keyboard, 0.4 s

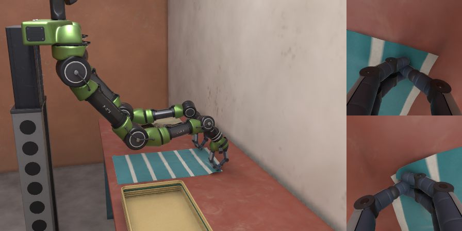R 216 718 1590, 0 100 1, -100 0 -7, 0, tips 0 0 140, 12 4 144, -12 3 144. L 149 717 1855, 1 100 -1, 91 0 41, 0, tips 0 1 144, 12 -1 146, -12 0 146. Base. Camera 1539, 0 28 96, 100 0 0

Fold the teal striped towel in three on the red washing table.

R> a3 r18 s1 l1 index 0 -1 1 middle 0 -1 0 L> a2 r17 i1 l1 thumb 0 25 14 index 0 -20 10 middle 0 -22 11
